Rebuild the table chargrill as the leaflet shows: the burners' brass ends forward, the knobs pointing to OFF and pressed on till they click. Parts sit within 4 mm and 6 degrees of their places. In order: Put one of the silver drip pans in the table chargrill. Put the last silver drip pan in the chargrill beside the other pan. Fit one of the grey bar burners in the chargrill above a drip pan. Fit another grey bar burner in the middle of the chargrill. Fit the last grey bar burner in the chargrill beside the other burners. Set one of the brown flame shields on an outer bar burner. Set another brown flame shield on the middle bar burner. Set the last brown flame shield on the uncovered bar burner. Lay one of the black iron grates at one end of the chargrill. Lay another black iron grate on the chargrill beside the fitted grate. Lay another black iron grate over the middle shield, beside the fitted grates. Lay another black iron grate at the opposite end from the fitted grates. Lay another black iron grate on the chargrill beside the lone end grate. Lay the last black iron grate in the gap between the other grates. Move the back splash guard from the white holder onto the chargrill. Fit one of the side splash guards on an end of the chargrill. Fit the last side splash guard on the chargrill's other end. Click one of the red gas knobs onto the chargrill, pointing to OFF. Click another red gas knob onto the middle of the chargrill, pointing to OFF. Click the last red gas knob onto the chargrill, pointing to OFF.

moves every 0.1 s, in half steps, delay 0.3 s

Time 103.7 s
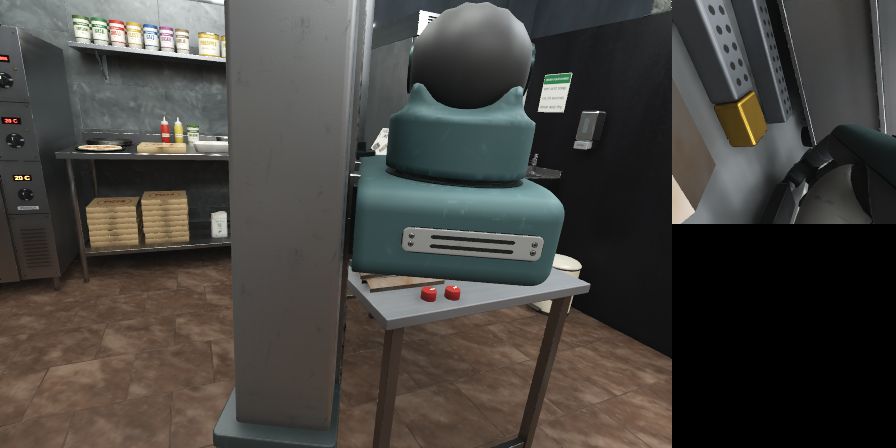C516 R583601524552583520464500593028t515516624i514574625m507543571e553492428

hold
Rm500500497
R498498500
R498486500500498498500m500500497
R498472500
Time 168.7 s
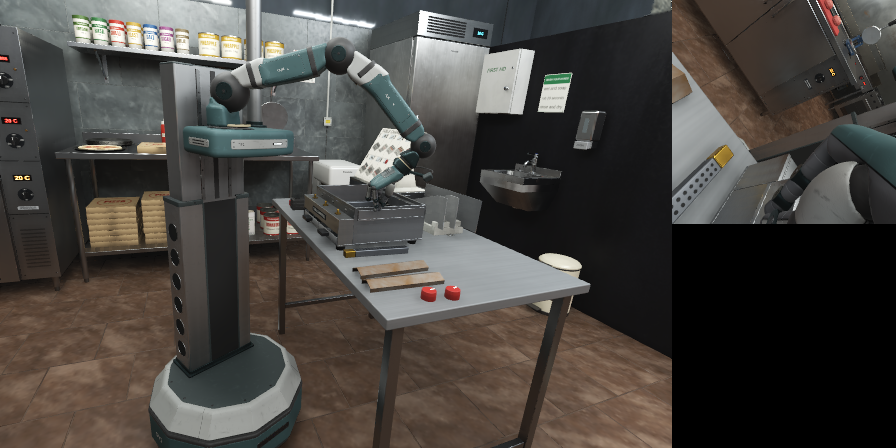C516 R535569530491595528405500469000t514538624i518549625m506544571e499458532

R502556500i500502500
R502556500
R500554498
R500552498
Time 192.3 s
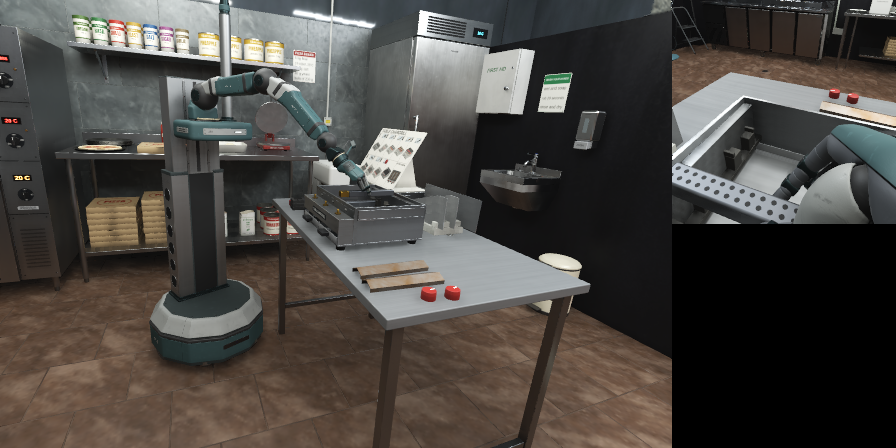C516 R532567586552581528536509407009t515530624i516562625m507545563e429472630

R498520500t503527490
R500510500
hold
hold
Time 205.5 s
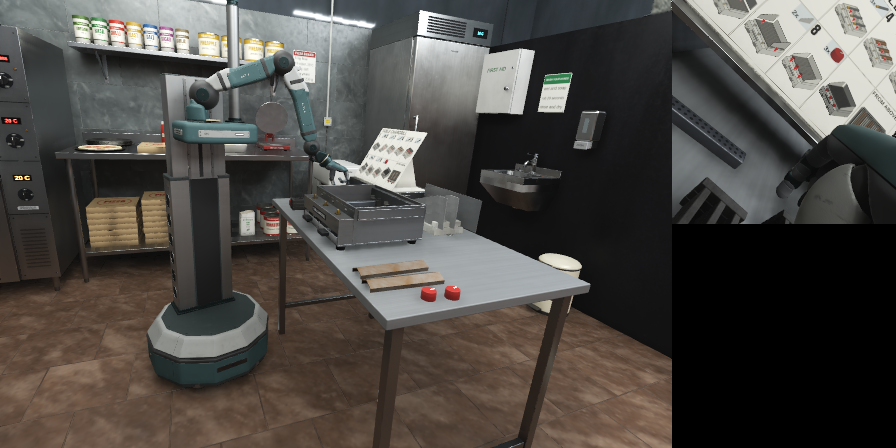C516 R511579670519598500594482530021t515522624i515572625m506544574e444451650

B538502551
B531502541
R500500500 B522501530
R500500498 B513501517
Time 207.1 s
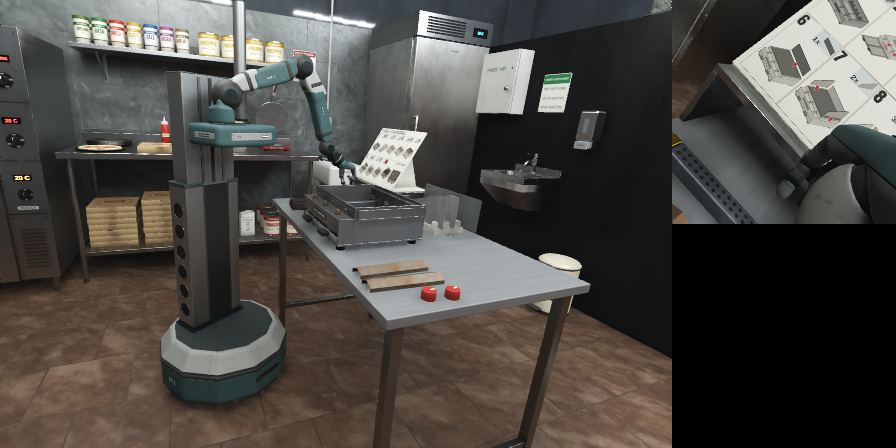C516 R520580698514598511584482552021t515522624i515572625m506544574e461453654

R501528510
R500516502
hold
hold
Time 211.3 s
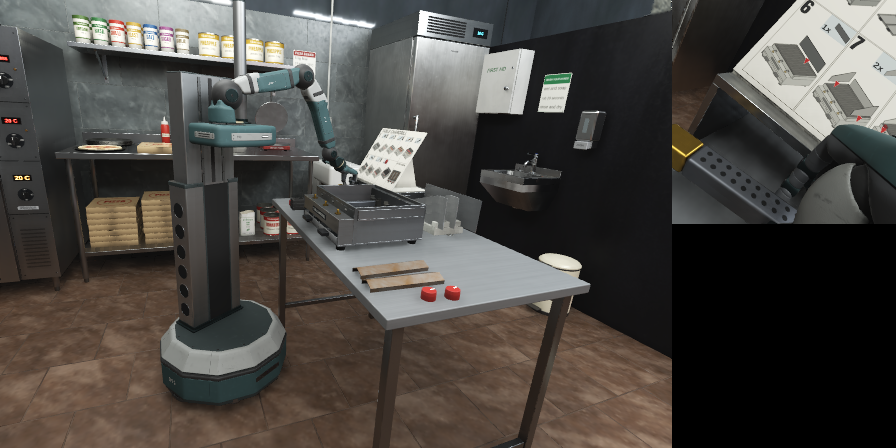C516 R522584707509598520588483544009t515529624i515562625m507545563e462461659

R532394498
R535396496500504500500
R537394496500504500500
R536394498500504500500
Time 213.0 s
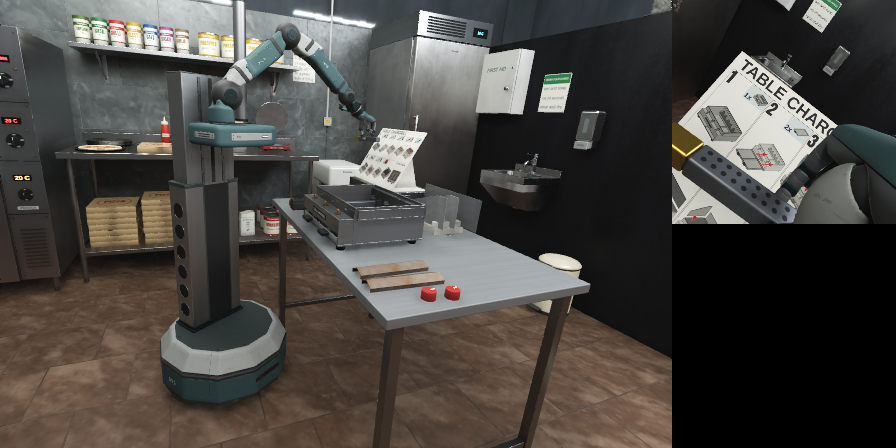C516 R540522706511598519591482538009t515529624i515562625m507545563e447427643

B532499454
B538498446
R500498498 B544497437
B549497431
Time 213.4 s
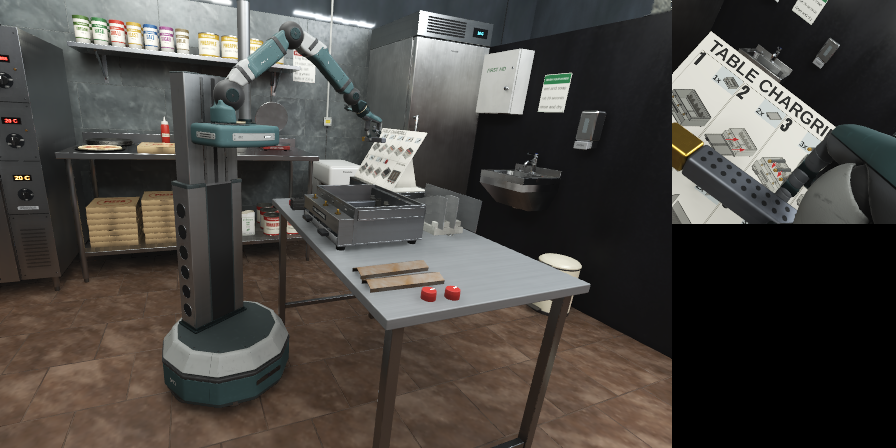C516 R549522693512598518593482533009t515529624i515562625m507545563e453427636

B553496428
R498498496502500500500 B554496424
B556496422
B556496423
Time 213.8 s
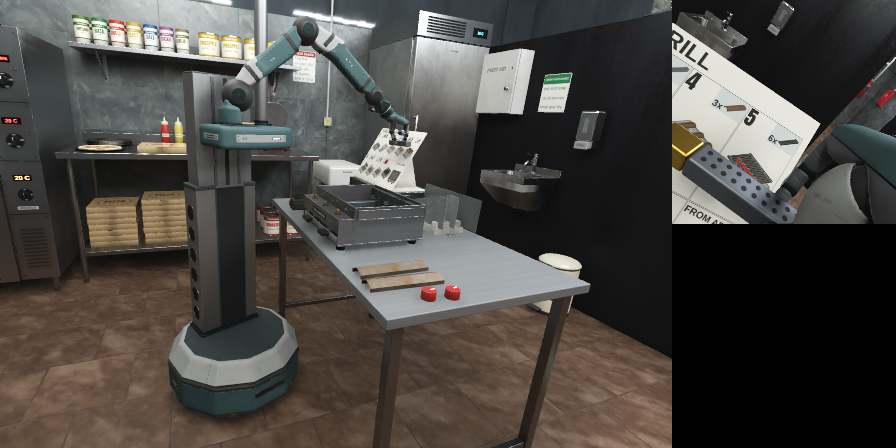C516 R574522649515598515597482515009t515529624i515562625m507545563e469427611

R498498500500500500500 B555496424
B552496427
B548497434
B543497441
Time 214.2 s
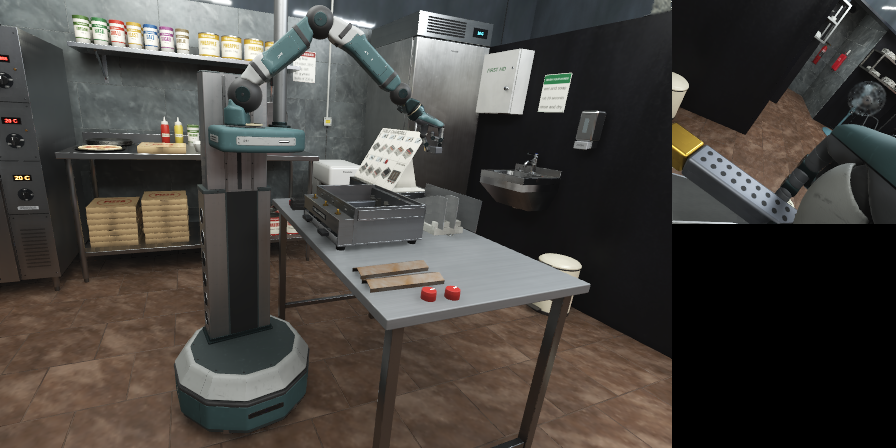C516 R594522588518598512598482492009t515529624i515562625m507545563e483427576

B538498448
R498496502 B531498458
B524499468
B515499480
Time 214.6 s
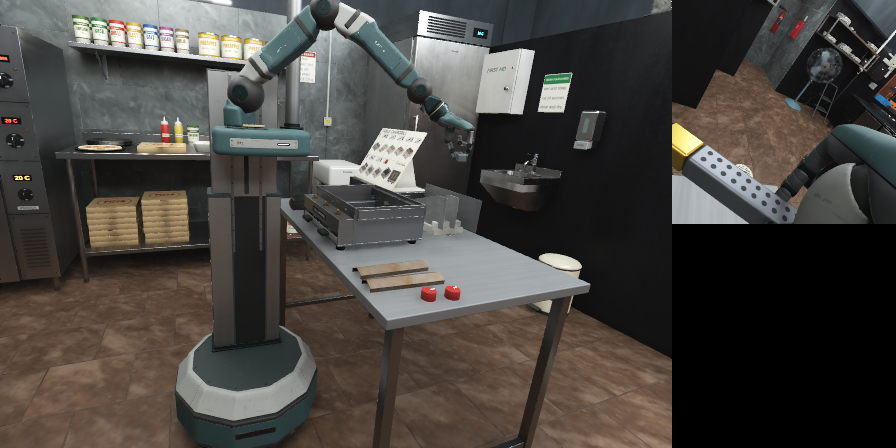C516 R599522531520598508594483472009t515529624i515562625m507545563e488427542

R499496506 B507499491
hold
hold
hold
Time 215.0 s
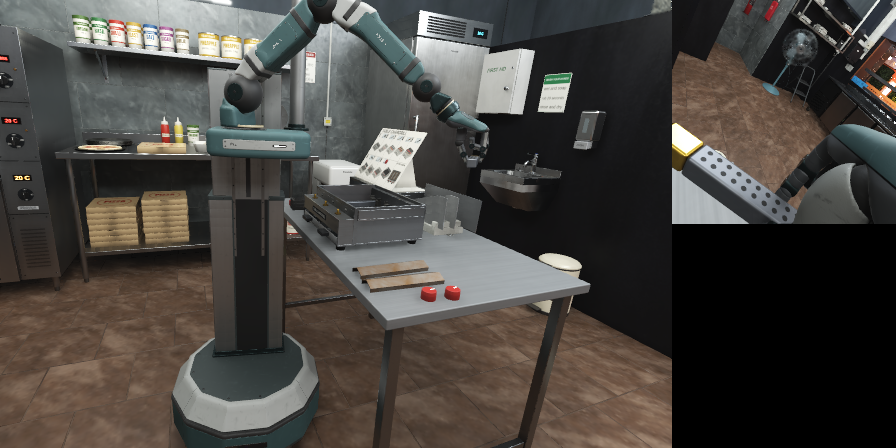C516 R597522503521598506591483463009t515529624i515562625m507545563e487427525

hold
B501500500
B506500499
Rt503529489i504475490 B515500498
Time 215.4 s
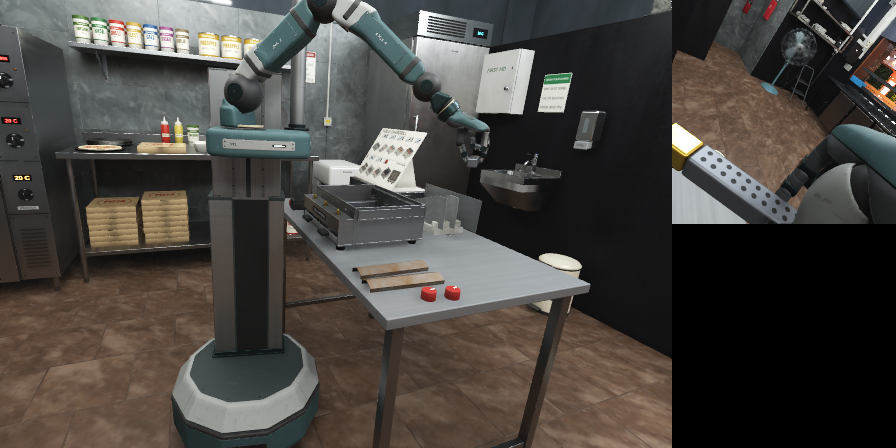C516 R597522503521598506591483462009t515529624i515562625m507545563e487427525

B524500497
B532500497
Rt506527489i496475488 B540500496
Rt511526490i494475488 B547500495
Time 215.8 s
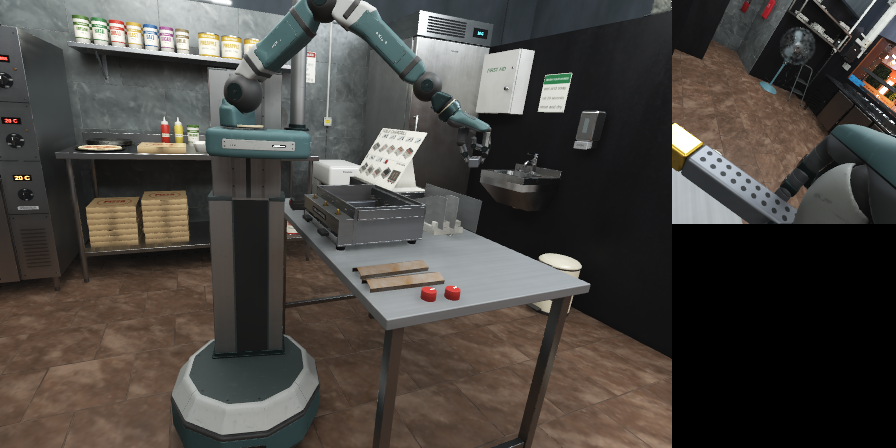C516 R597522499521598505591482462009t515529624i518562625m507545563e488427521

Rt514525490i495475487 B554500492
B559500490
Rt514527489i500474488 B564500489
Ri501475489 B567500488
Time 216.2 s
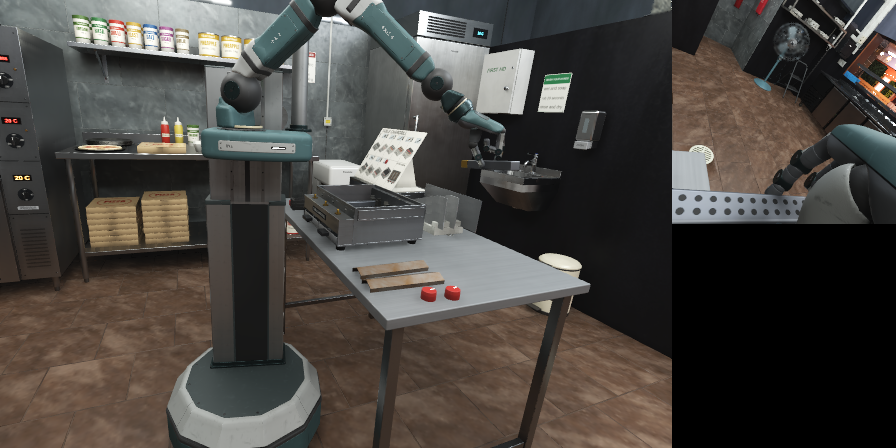C516 R599522480521598505590482460006t508532623i522561625m507545563e490427504

B569499487
Rt501529488i504477490 B570499486
B571499487
B570499488
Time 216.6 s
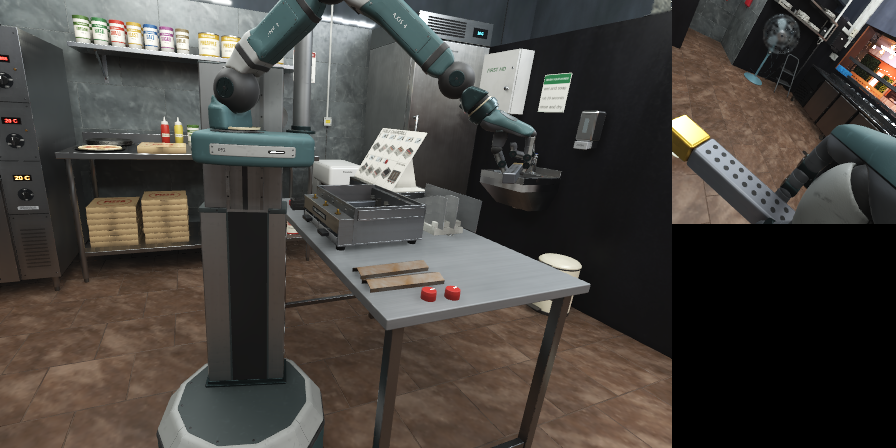C516 R601522447521598505589483458009t521529624i515561625m507545563e493427475

R500498502500500500500t497528489 B568499489
B564499489
B559500490
B554500491
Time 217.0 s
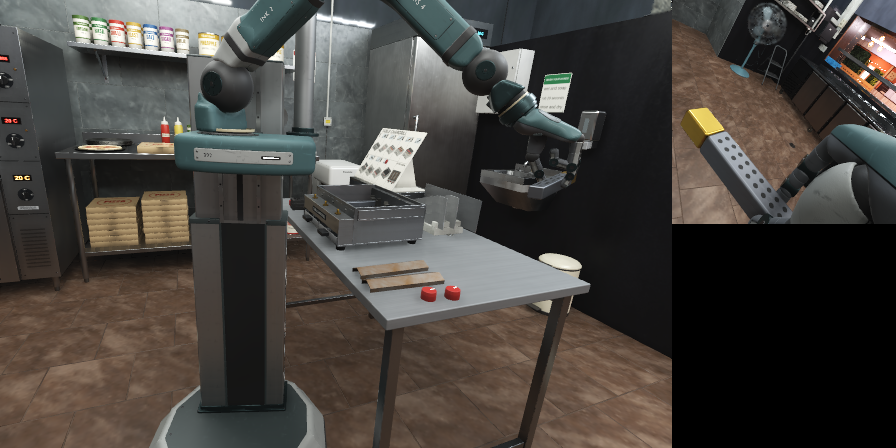C516 R601522410522598504587483454008t523530624i515562625m507545563e495427443

Rt498527489i504475489 B548500491
B541500491
B534500494
Rt504527489i494474488 B525500495
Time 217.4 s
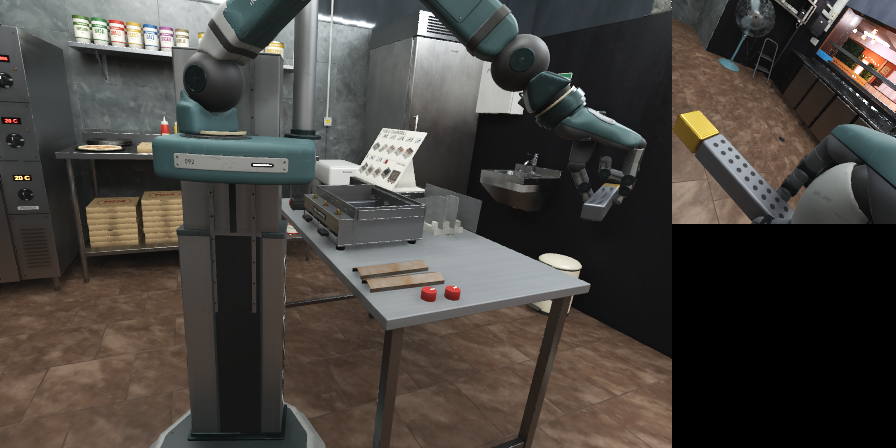C516 R601522380522598503586483451008t521530624i515562625m507545563e495427415

Rt512525490i492475488 B516500497
B507500498
Rt515526489i502475489
hold
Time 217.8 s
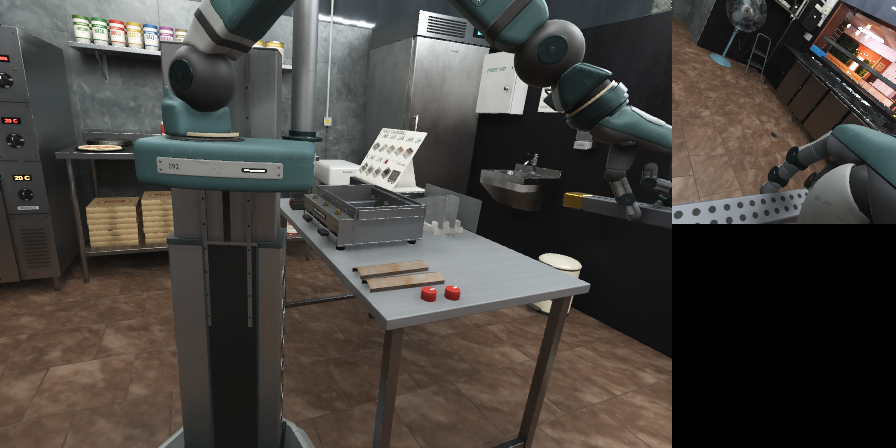C516 R601522361522598503585483450004t507534622i526560625m507545563e495427399

Rt502528489i502474489
Ri492473486
Rt510526489i494472486
Ri503474489
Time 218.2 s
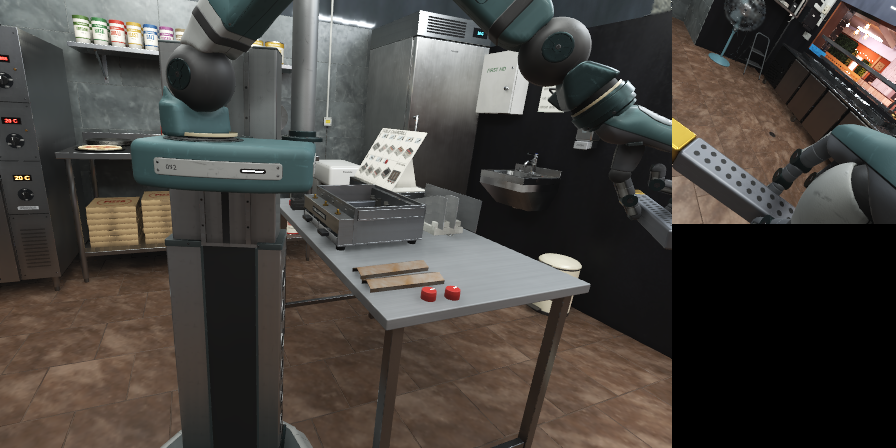C516 R600522359522598503585483450008t520530624i529561625m507545563e495427397

Rt503528489i504476490
hold
Rt497527489i498473487
Rt504528489i490472486
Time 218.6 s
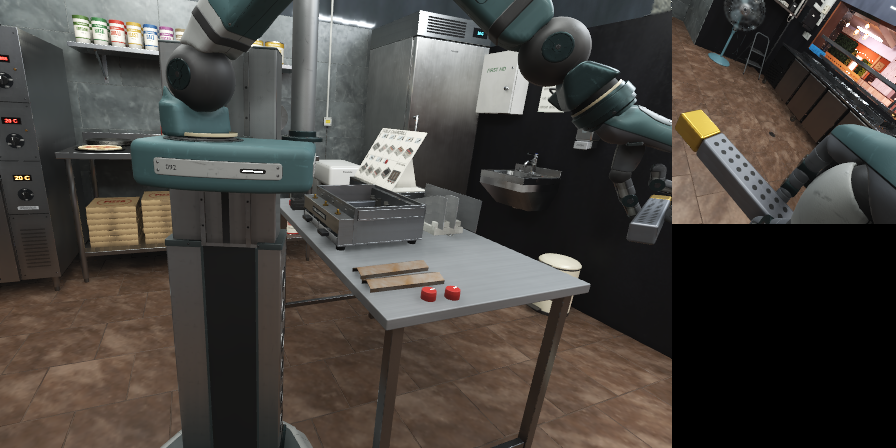C516 R600522359522598503585483449008t523530624i516562625m507545563e495427397

B501500502
Rt512526489i498473487 B504500505
Ri503475489 B508500510
B511500515
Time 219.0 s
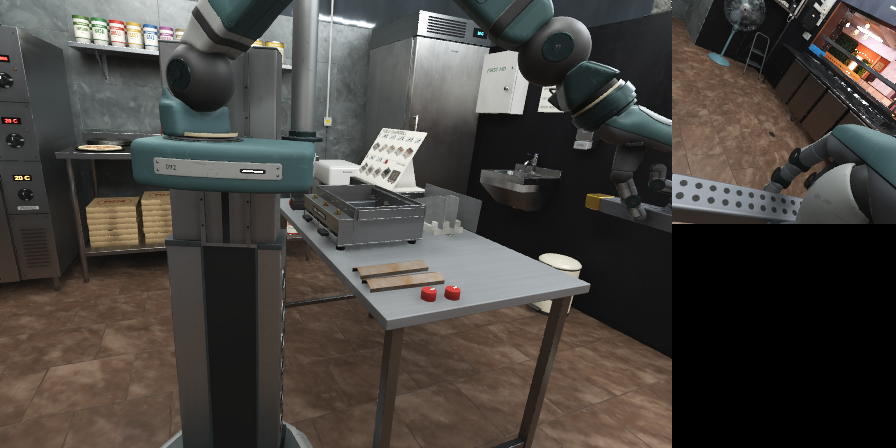C516 R600522359522598503585483450007t513531623i522562626m507545563e495427397

Rt498527489 B515500520
Ri499474488 B518500524
B522501528
R500498500 B525501533
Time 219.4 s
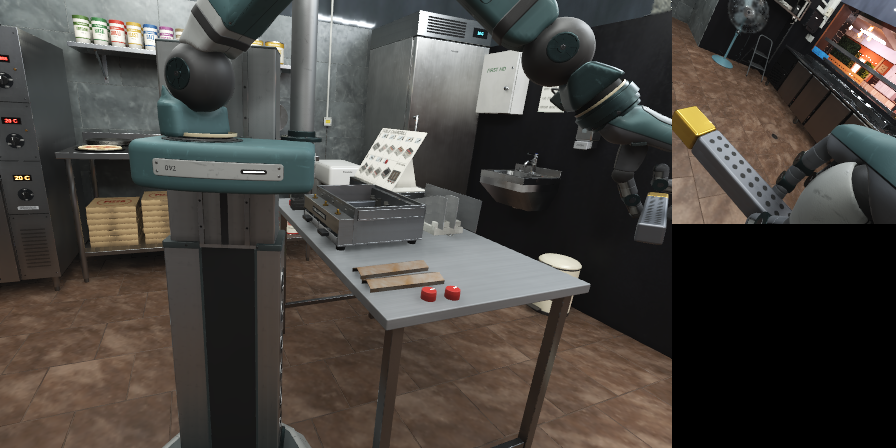C516 R602522360522598503586483452009t525530624i522562625m507545563e496427395

Rt499527489i505476490 B528501536
R500498502 B531501539
Rt497527490 B534501544
B537502548
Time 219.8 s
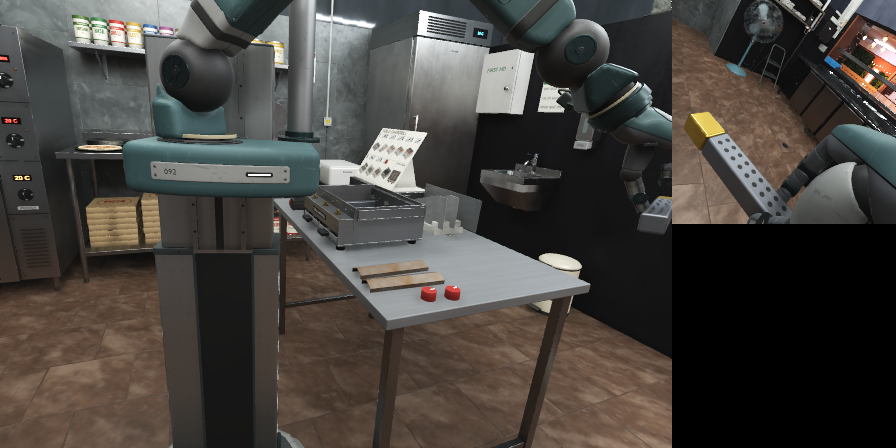C516 R609522365521598505590483459008t524530624i515562625m507545563e500427391

B540502552
R500498502t497526489i505475489 B543502554
B546503558
B548503562
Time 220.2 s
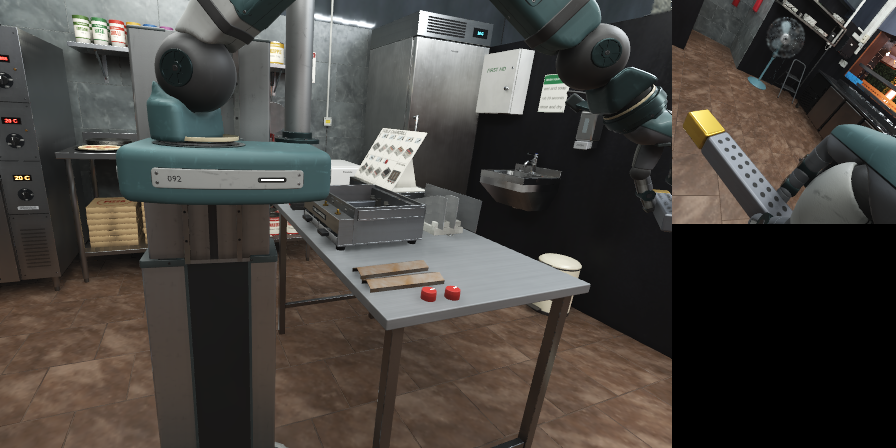C516 R618522373520598508594483471008t523531624i515562625m507545563e507427385

Rt496526489 B551503564
B553503566
B555504570
R500498502 B557504573
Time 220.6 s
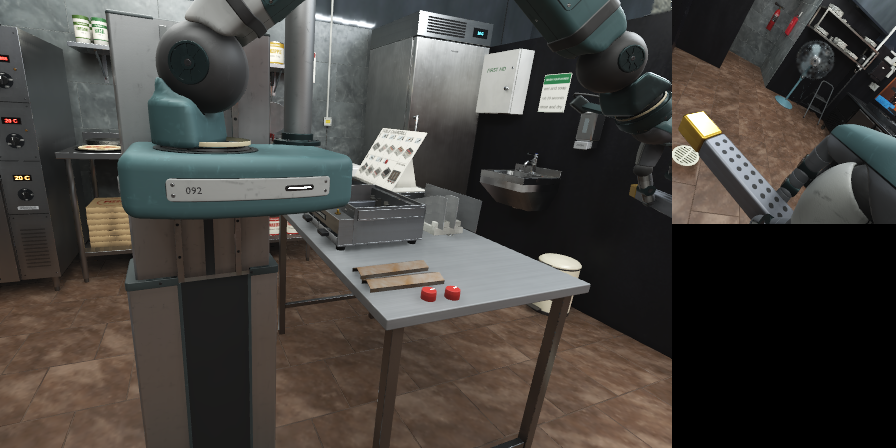C516 R628522387519598511598483488008t522530624i515562625m507545563e517427379

B559504574
R500498500500500500500 B560505576
B562505579
B564505580
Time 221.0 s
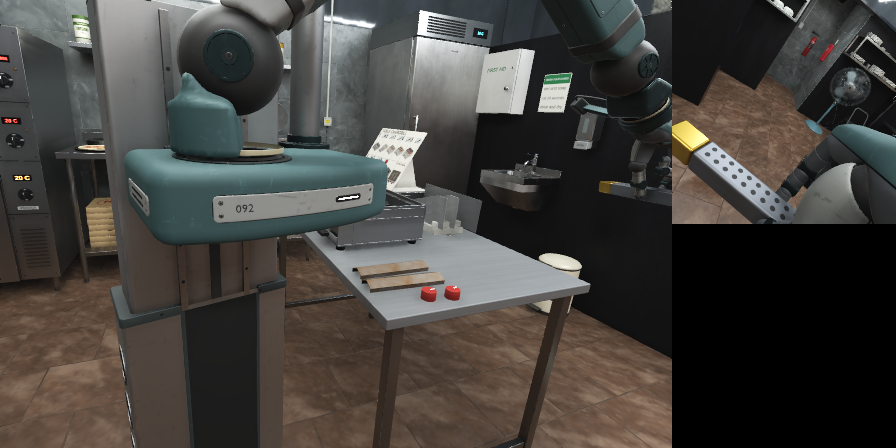C516 R637522404516598515598483509008t518530624i515562625m507545563e530427373

B565505582
R500500500 B566506583
B566506584
Rt500527489i505474489 B567506584
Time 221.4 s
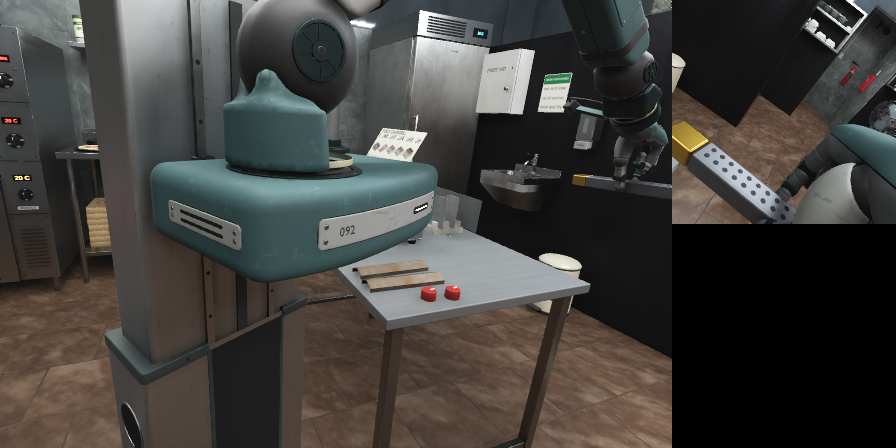C516 R643522426512598518593483532008t517530624i515562625m507545563e547427370

B567506584
B568506585
R498498502 B568506586
B568506585
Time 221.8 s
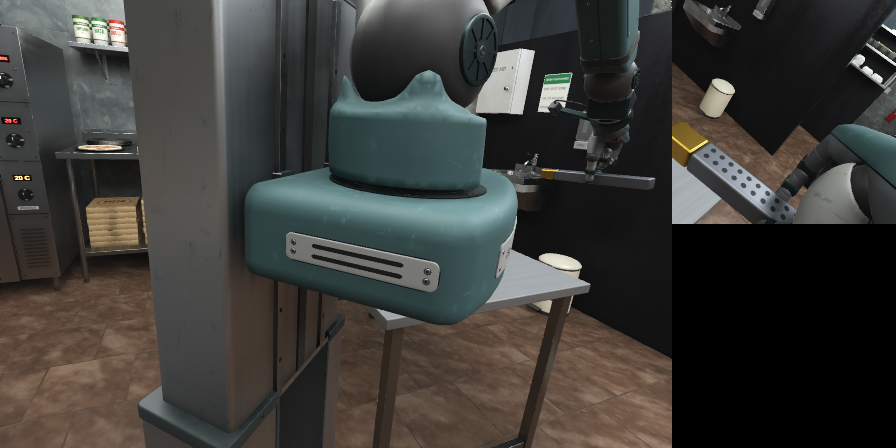C516 R643522450507598521582483555008t517530624i515562625m507545563e564427372

B567506585
B568506586
B567506584
B567506583
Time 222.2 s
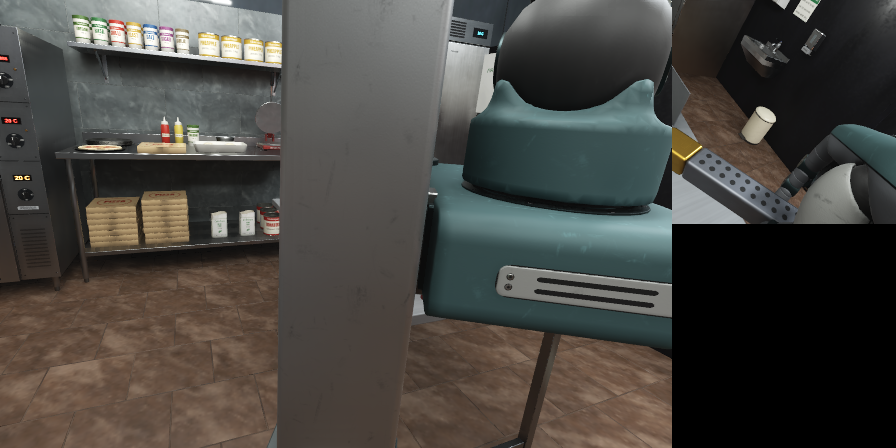C516 R637522474501598522565483574008t515530623i515563625m507545563e581427377

B565506581
B564506580
B562505578
B561505574
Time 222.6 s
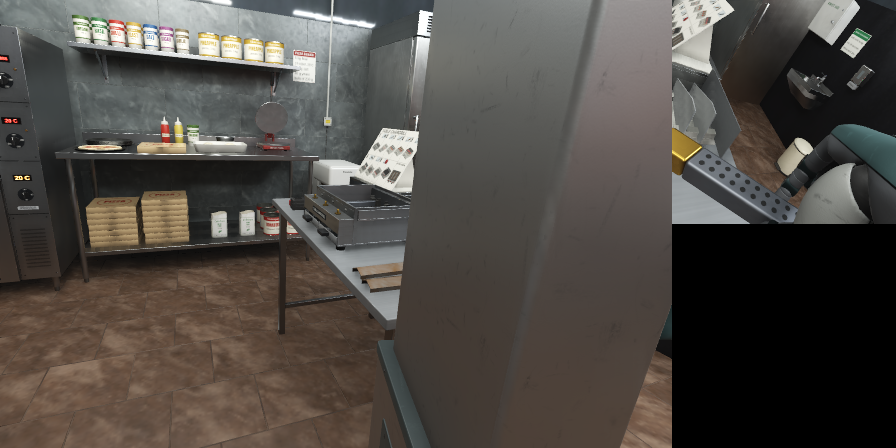C516 R625522496495598521543483589008t515530623i515563625m507545563e596427388

B560505573
B558505571
R500498500 B556504567
B554504564
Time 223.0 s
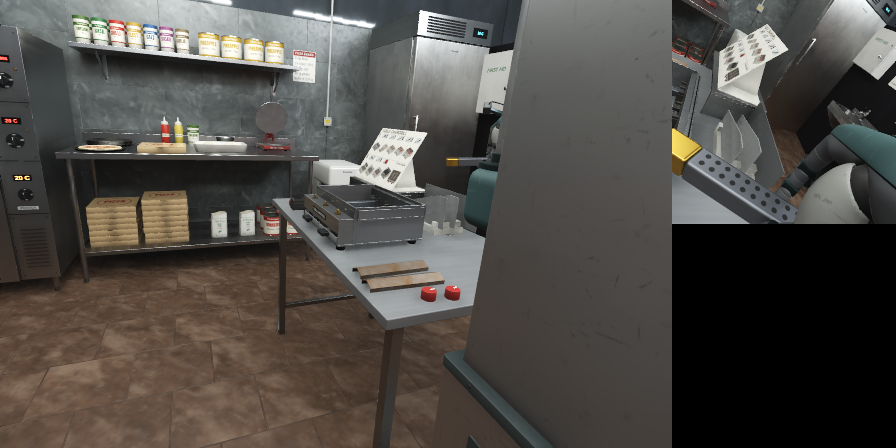C516 R608522512490598519520483597008t515530623i515563625m507545563e607427401

B552504562
B549503559
B546503554
B544503552
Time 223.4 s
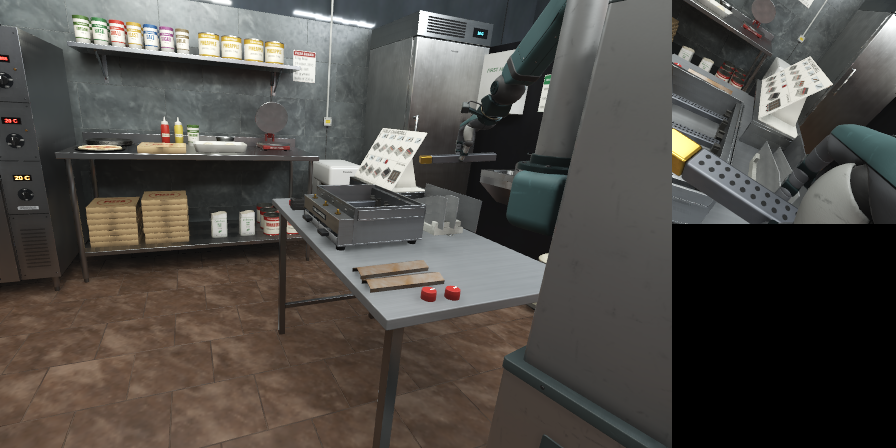C516 R591522523486598517498483598008t515530623i515563625m507545563e614427414

B542502548
B539502544
R502498500 B536501541
B533501538
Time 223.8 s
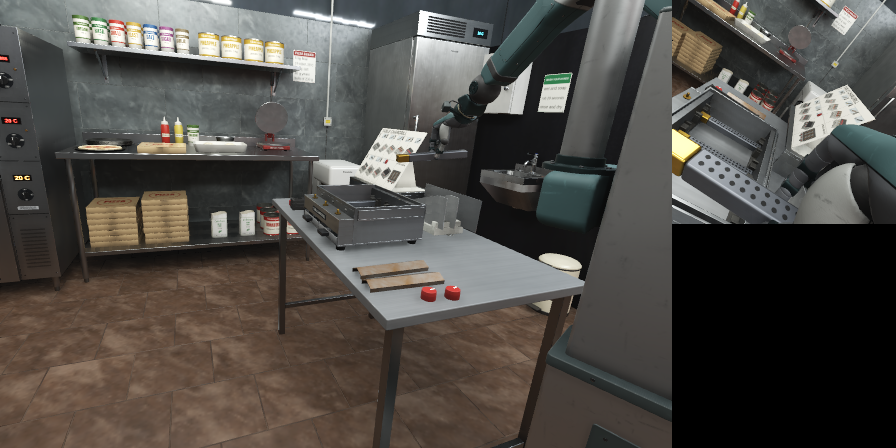C516 R573522529483598514479483596008t515530623i515563625m507545563e617427427

B530501534
B527501530
B524500526
B520500522
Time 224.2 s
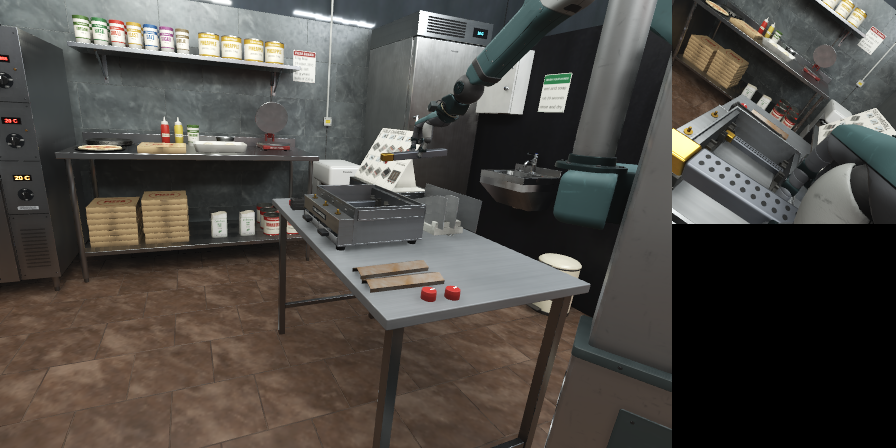C516 R561522532481598511466483592008t515530623i515563625m507545563e619427437

R502496498 B517500519
B514500517
R502498500 B510500513
B506500509
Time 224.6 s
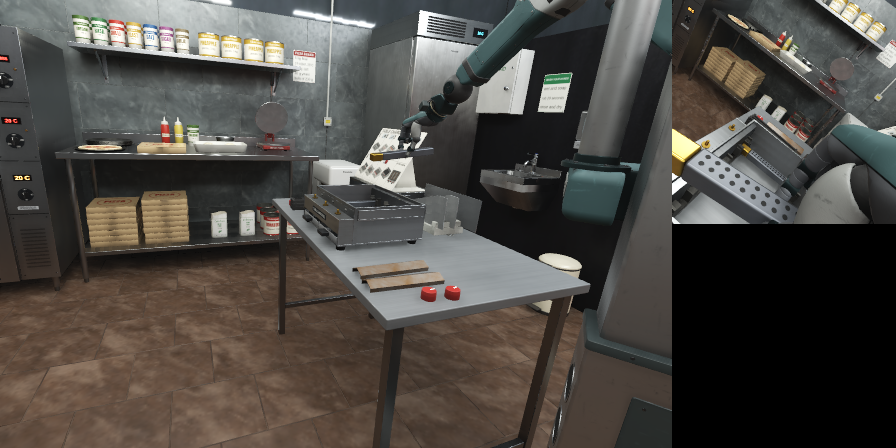C516 R553522533481598510458483589008t515530623i515563625m507545563e619427443

B503500506
hold
R500496498
hold
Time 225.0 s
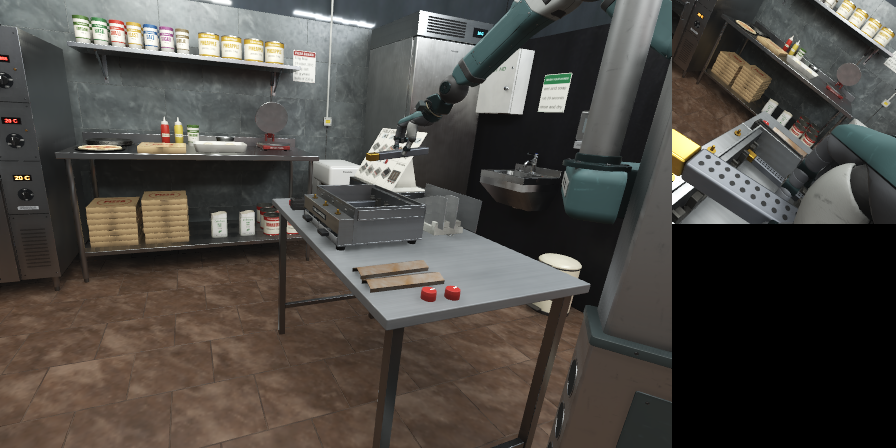C516 R550522534480598509455483587008t515530623i515563625m507545563e619427447

hold
hold
hold
hold
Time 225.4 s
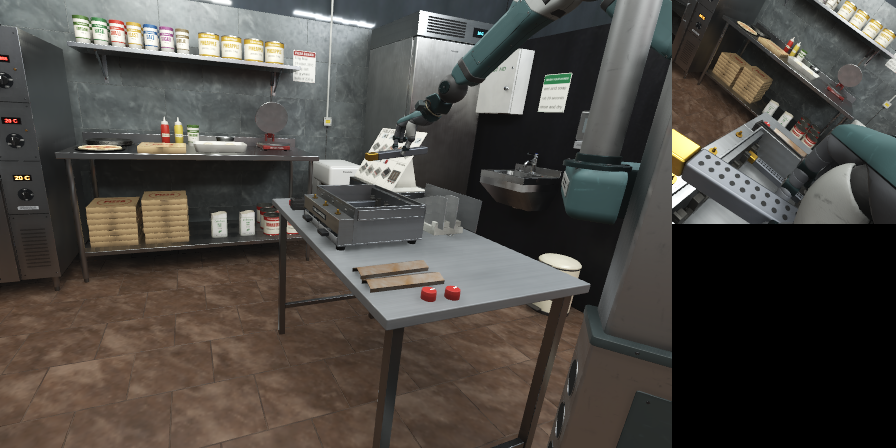C516 R550522534480598509454483587008t515530623i515563625m507545563e619427447

R500500502
R496512514500502500500
R495528530498502500500
R491544545496504500500
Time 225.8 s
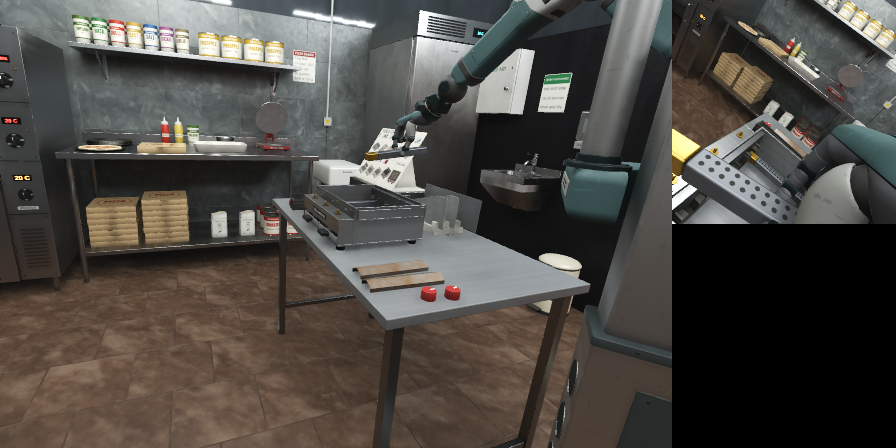C516 R549522534480598509454483587008t515530623i515563625m507545563e619427446

R486556555496506502500
R488566559496506502500t504527490
R489572561498506500500
R495576560498506500500
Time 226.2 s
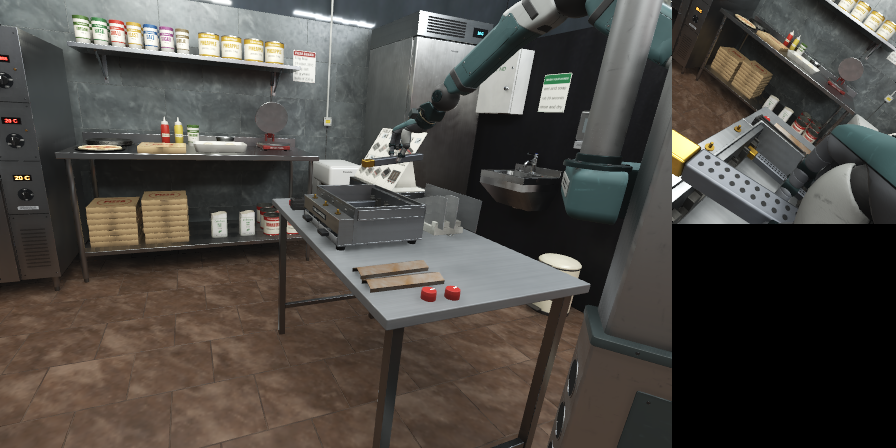C516 R547530541481598507456485589008t514530623i515563625m507545563e617433452

R498578554496506502500
R499574542498506502500
R501568530500504502500
R502552516
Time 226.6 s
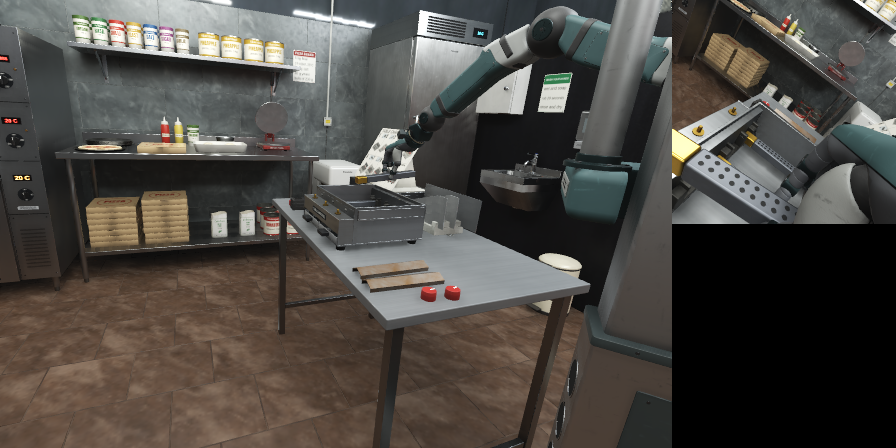C516 R545546554482598505460488591009t515530624i515562625m507545563e612451462

R501536506
R502518500500500500500
hold
hold
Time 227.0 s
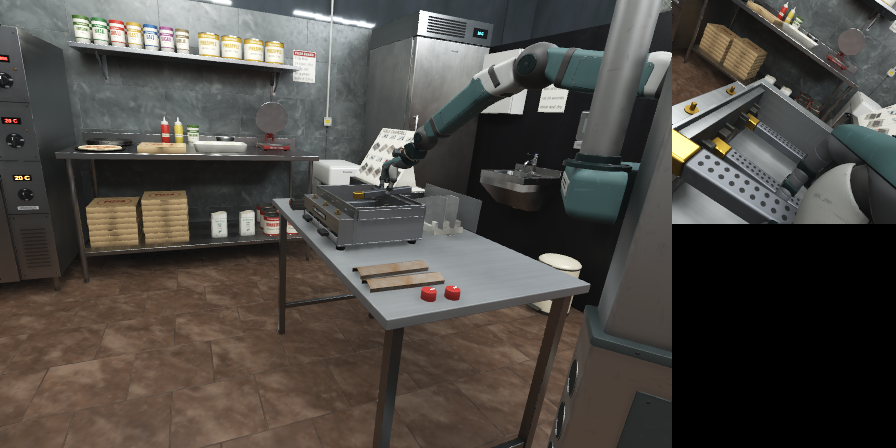C516 R545559559481598504463489592009t515530624i515562625m507545563e610466467

hold
hold
R500512502500502502500
R500530502500504504500
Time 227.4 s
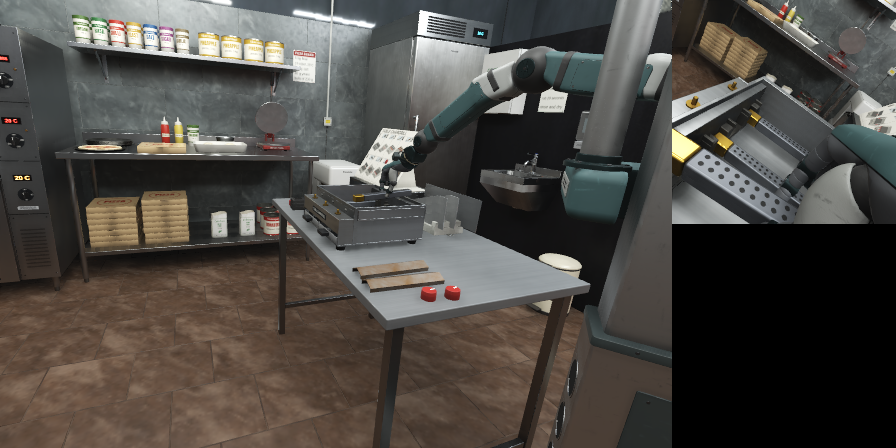C516 R545561559481598504463489592009t515530624i515562625m507545563e610469468

R500546500500504504500
R500552500
R500548500
R500538498500500500500
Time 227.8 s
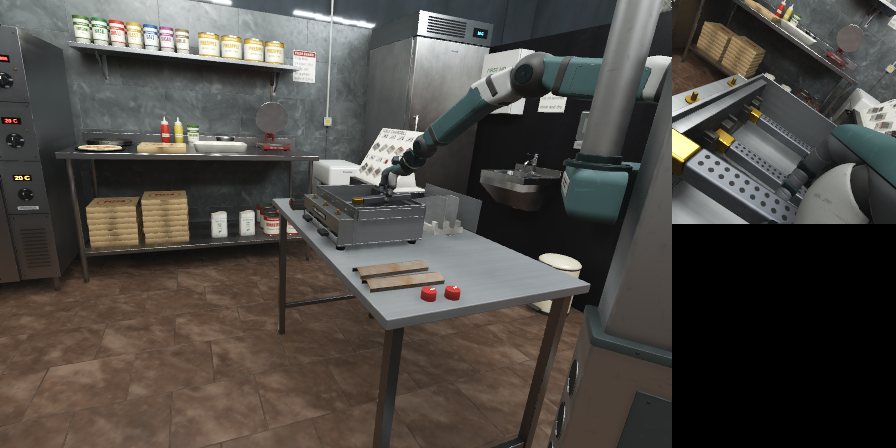C516 R545565560480598504464489593009t515530624i515562625m507545563e610471468

R500528498
R500520500
R502510500
hold
